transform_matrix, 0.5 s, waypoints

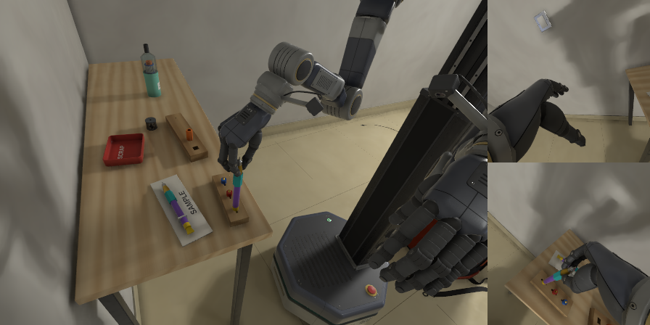R 512 61 948, 4 2 -100, 93 38 4, 7, tips 14 36 123, 25 58 125, 7 57 125, -10 43 56, -22 42 51. L 377 331 1044, 34 -7 -94, -78 -58 -24, 96, tips 15 12 123, 21 -106 124, 4 -106 125, -13 -107 122, -28 -104 102. Base. Camera 629 454 1323, -23 -71 -66, -97 25 7
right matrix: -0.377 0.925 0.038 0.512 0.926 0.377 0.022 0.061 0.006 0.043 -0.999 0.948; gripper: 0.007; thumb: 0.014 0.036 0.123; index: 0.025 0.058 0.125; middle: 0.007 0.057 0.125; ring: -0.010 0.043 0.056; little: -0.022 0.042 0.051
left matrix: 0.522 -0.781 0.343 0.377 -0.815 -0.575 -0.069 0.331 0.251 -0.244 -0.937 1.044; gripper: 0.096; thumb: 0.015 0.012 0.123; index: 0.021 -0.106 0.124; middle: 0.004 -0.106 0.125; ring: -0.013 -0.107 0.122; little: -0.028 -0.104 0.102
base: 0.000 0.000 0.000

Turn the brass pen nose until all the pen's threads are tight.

right matrix: -0.328 0.944 0.033 0.512 0.945 0.328 0.012 0.061 0.000 0.035 -0.999 0.945; gripper: 0.000; thumb: 0.021 0.057 0.115; index: 0.021 0.044 0.120; middle: 0.006 0.047 0.120; little: -0.021 0.041 0.051
left matrix: 0.522 -0.781 0.344 0.377 -0.815 -0.575 -0.068 0.331 0.251 -0.245 -0.937 1.044
